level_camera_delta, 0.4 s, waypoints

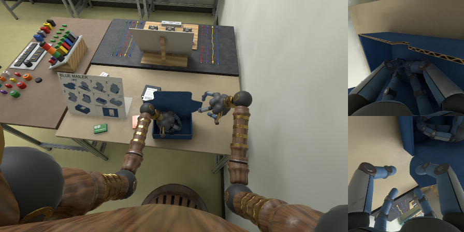R 202 843 550, -39 83 40, -37 -54 75, 74, tips 0 -47 179, 47 0 179, 0 47 179, -47 0 179. L 30 998 485, 65 76 -2, -56 46 -69, 0, tips 0 6 177, 10 -1 181, 2 -11 181, -8 -3 179. Base. Camera 1019, 0 87 50, 100 0 0

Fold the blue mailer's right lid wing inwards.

R476510465501500501501t500501500i501501500m500500500r500500500 L500504500500500500500t500470477i450501456m498550456r547503458 B500500500
